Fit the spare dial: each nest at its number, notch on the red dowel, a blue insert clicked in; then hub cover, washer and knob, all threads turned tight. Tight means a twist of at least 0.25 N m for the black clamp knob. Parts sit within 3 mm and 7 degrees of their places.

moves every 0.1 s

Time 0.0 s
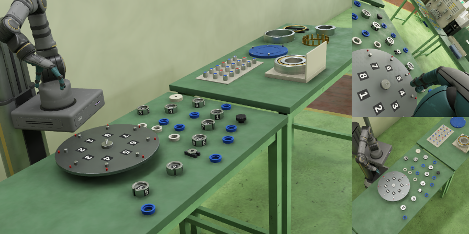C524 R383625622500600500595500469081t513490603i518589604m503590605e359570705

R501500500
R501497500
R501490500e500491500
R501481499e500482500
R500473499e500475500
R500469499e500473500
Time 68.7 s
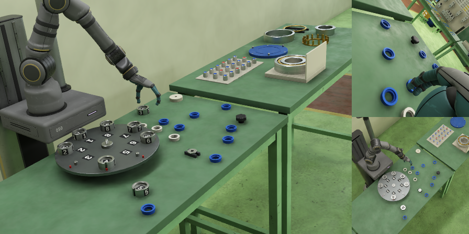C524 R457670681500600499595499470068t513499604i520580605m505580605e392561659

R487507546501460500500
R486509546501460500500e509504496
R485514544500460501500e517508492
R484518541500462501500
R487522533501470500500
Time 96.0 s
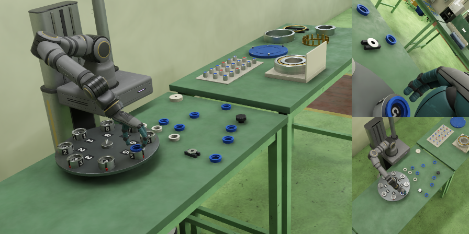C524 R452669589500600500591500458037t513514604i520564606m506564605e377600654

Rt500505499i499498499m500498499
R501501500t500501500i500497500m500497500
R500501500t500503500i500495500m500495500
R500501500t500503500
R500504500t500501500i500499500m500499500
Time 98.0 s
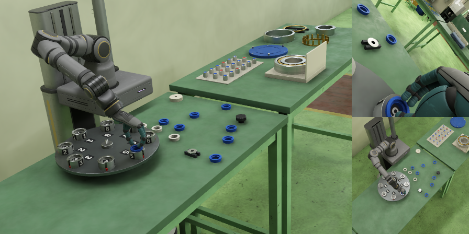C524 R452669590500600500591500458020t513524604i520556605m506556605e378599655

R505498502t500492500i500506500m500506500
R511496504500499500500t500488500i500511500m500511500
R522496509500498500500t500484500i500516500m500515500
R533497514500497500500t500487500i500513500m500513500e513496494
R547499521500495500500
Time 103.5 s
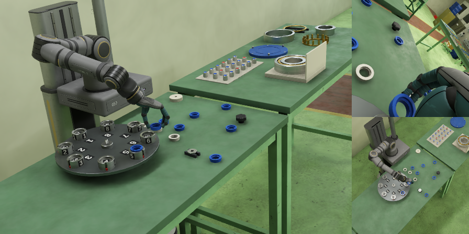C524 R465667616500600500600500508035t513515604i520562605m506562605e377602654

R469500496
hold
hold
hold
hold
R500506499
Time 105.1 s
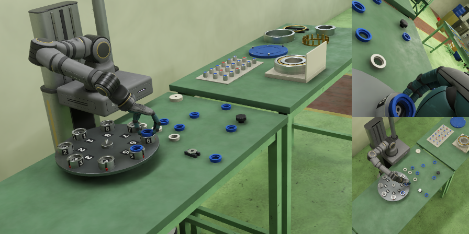C524 R459671615500600500600500510036t513514604i520562605m506562605e373606655

R500501500t500499500i500501500
R500496500t500498500i500502500m500502500
R499491500t500498500i500503500m500503500
R499491500t500495500i500506500m500506500
Rt500497500
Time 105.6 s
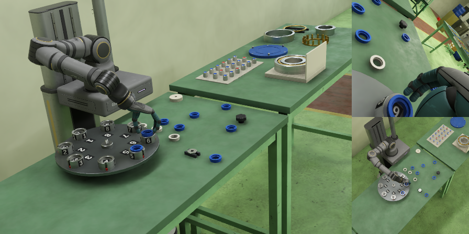C524 R459669615500600500600500510043t513511604i520566605m506566605e373605656

hold
hold
hold
R501500499t500507500i500494500m500494500
Rt500512500i500488500m500489500
R501501499t500502500i500497500m500497500
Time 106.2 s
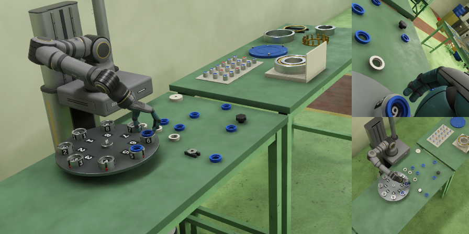C524 R459669615500600500600500510033t513516605i520562605m506563605e373604656

R500502500t500506500i499498500m500499500
R500502500t500501500i500498500m500498500
R500502500t500504500i500495500m500495500
R501504500t500504500
R501506500t500502500i500499500m499500500
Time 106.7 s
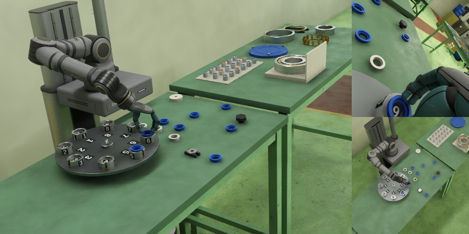C524 R459670615500600500600500510027t513520605i520559605m506559605e373605656

R500510500t500506499i500497500m500498500
R500514500t501508498i500496499m500497500
R500517500501500500500t501509498m500497500
R500519500t501509498i499496499
Rt501511498i499495499m500497500
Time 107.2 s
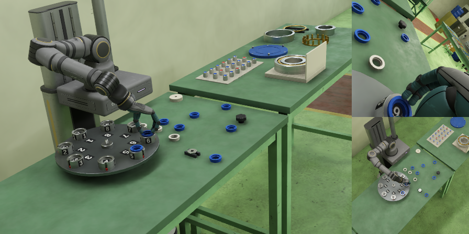C524 R459671615501600499600499510025t512520604i520557605m505558604e373605655

R499516499
R499506499
R499496499e497500502
R499493499
hold
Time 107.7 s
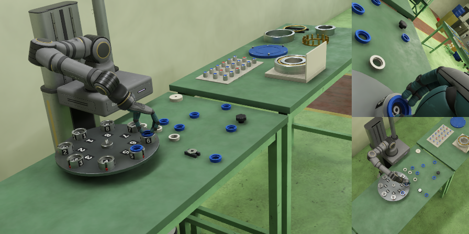C524 R459670615500600500600500510017t513526604i520556605m506556604e373606656

Rt501508498i499495499
Rt499493501i501503501m500502501
Rt499491502i501504501
Rm500502501
hold
hold
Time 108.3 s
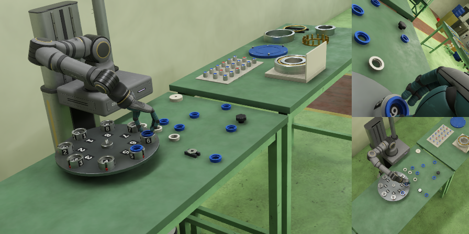C524 R459669615500600500600500510023t512521604i520557605m506557605e373605656

R504498503500499500500t500497500i500503500m500503500
R508496508t500492500i500508500m500508500
R517495517500497500500t500487500i500513500m500513500
R525497526500495500500t500485500i500514500m500514500
R536499538500493500500
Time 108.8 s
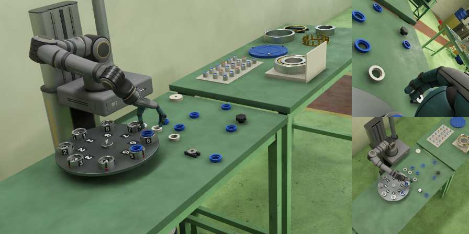C524 R465668621500600500599500514051t512508605i520571605m506571605e374603655

R544500546500491500500e521489491
R550500552500490500500e528489488
R552500555500490500500e533489487
R553500556500490500500e538489487
R552500556500490500500
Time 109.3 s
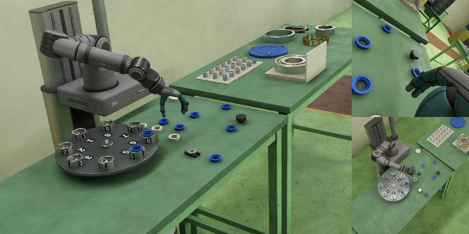C524 R485668643500600500596500527057t512504604i520574605m506574605e386598651

R552500555500490500500
R552500556500490500500
R553500555500490499500
R553501556500489499500e556498496
R552503555500489499500
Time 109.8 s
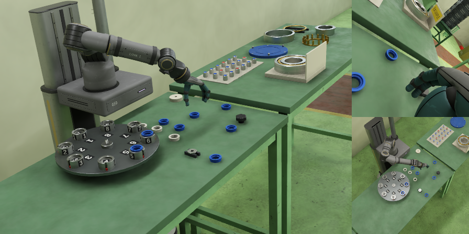C524 R506668666500600500591501541057t512504604i520574605m506574605e407594648

R552504555501490500500
R552507555501490500500
R552510555500490500500
R550517554500490499500
R547523550500491499500e558522517
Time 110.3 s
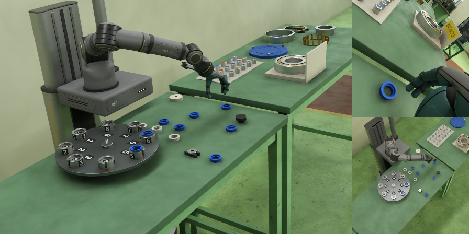C524 R526672689499600500584501554057t512504604i520574605m506574605e433597652

R536528539500493499500e545525514
R523528525500495499500
R511521513
hold
hold
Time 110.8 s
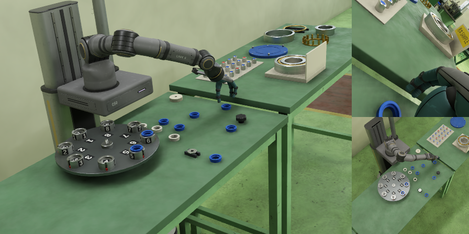C524 R534681698500600500581500558057t512504604i520574605m506574605e446605657

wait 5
R499499499
hold
hold
R500499499
hold
hold
R500510500t500503500i500497500m500497500
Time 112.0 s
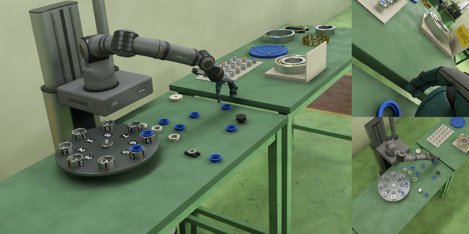C524 R534681698500600500581500558057t512504604i520574605m506574605e446605657

R500520500501500499500t500506500i500494500m500495500
R500525499m500495500
R500522499t500505500i500495500m500495500
R499514499t500504500i500495500m500495500
Rt500504500i500495500m500495500
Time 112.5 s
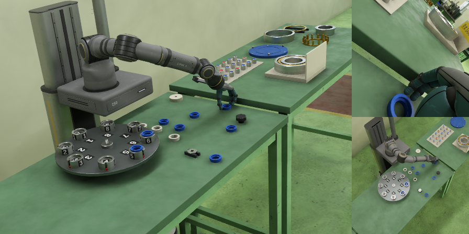C524 R534689698501600501581499558042t513511604i520566605m506567605e447609657

Rt500504500i500495500m500495500
Rt500504500i500495500m500495500
Rt500501500i500498500m500495500
Rt500499500i500501500m500495500
Rt501504500i499499500m500499500
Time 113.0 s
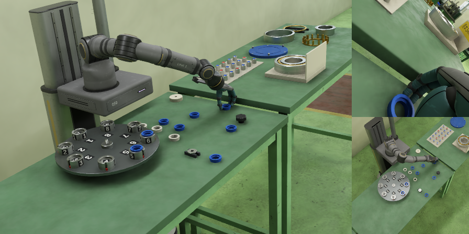C524 R534689698501600501581499558038t512511605i520563605m506561605e447609657

Rt501509499i499496499m500499499
Rt501510499
Rt500507499i500497500
R500498500499500501500t500507499i500496500m500497499
R500496500
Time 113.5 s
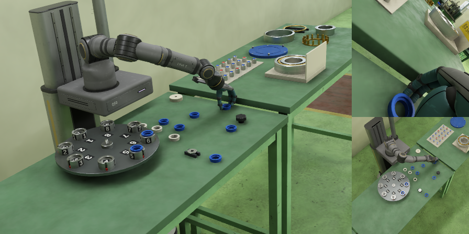C524 R534689698500600501581499558036t513514604i520563606m506562605e447609657

R500491500t500508499i499494499m500495499
R498484499t500509499
R494473495500501500500
R487464491500502500500i500495499
R474459482500503500500e467473489
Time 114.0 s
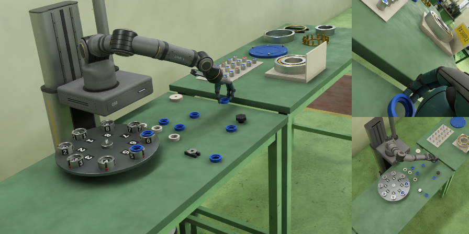C524 R532680696500600500582500557035t512514605i520562605m506561605e445604656

R460460474500504500500t501510498e451471485
R448466467500505500500t501511498i499495499e440473484
R441474463500506501500t501512498i499494499m499495499e434477487
R438482461500507501500e430483491
R437488460500507501500
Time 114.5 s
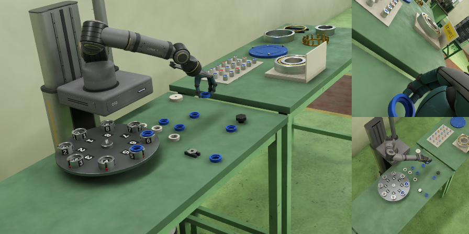C524 R511668682500600500586500551035t512514604i520562605m505561605e422593650

R436492459500507501500
R436495459501507501500
R436498459501507500500
R436499459500507500500
R436500459500507500500e431513519
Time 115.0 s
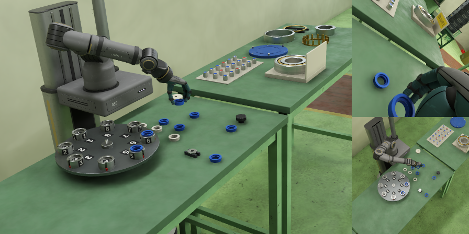C524 R485667665500600500591500541035t512514604i520562605m505561605e392593652

R436500459500507501500e435516524
R437500459500507501500
R437500459500507501500
R437499459500507500500
R438500460500507500500
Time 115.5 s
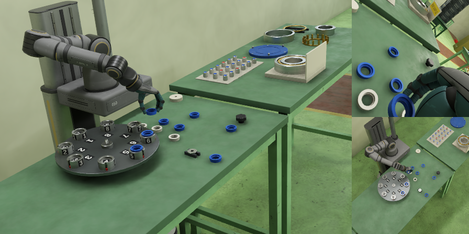C524 R460666648500600500595500532035t512514604i520562605m505561605e367599662

R447500466500506500500
R458500473500505501500
R475500483
R488500491
Re497505501
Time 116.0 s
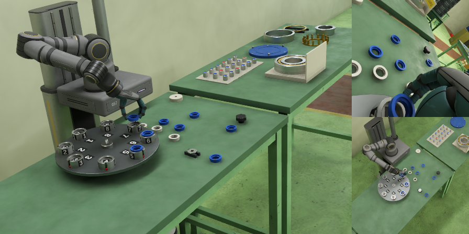C524 R446667639500600500596500527035t512514604i520562605m505561605e358602671

hold
hold
hold
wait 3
R502500500
hold
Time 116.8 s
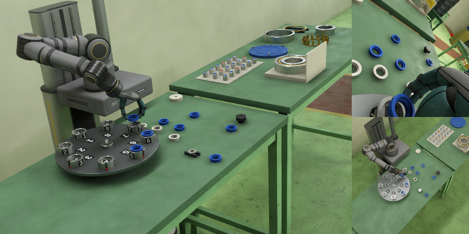C524 R446667639500600500596500527035t512514604i520562605m505561605e358603670

hold
hold
R501507499
R501512499
R501514499
R500510499
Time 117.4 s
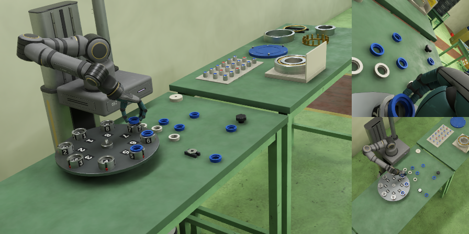C524 R447670639499600500596501527035t512514604i520562605m505561605e358604669

R500507499
R500505500
R501503500
R501501500
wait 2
Rt500506499i499497499m500497499
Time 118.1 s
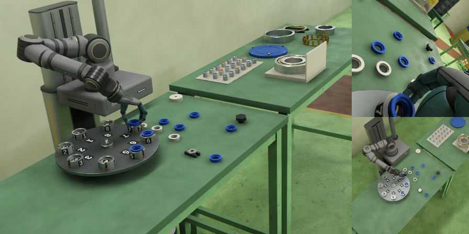C524 R446671639500600500596500527035t512514604i520562605m505561605e358605669

R501502500t500501500i500500501m500499500
R501502500500500500500t500499500i500501500m500501500
R500501500t500499500i500502500m500502500
R500496500t500499500i500504500m500503500
R499491500t500498500i500504500m500504500
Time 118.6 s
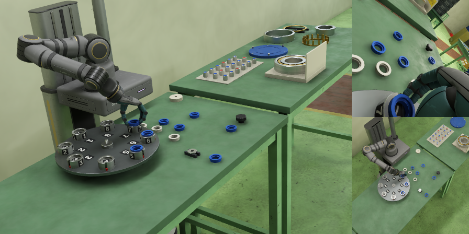C524 R446671639500600500596500527039t512511604i520563605m505563605e358605669

R499490500t501496500i500506500m500507500
Rt501498500
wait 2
Rm501500500
hold
Rt500507500i500494500m500495500
